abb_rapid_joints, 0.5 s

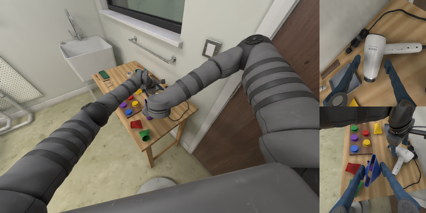R joints 102 23 -118 128 -162 85 -119, 503 -25 163, 63 13 -77, 47 -85 23, 47. L joints 68 -4 -69 41 -124 67 -96, 704 -138 67, 23 -49 -84, -86 30 -41, 79. Camera 96 -14 643, 64 -12 -76, -18 -98 0
T_ROB_R: MoveAbsJ [102.3,23.1,-117.6,127.7,-162.1,85.3,-118.9], vmax, fine, tool0;
T_ROB_R: g_MoveTo 47.4;
T_ROB_L: MoveAbsJ [67.9,-4.2,-69.1,40.7,-124.4,66.9,-95.7], vmax, fine, tool0;
T_ROB_L: g_MoveTo 79.1;

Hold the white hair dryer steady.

T_ROB_R: MoveAbsJ [102.3,23.2,-117.6,127.7,-162.2,85.1,-119.0], vmax, fine, tool0;
T_ROB_R: g_MoveTo 37.8;
T_ROB_L: MoveAbsJ [68.8,-15.6,-65.8,17.8,-119.4,61.1,-107.5], vmax, fine, tool0;
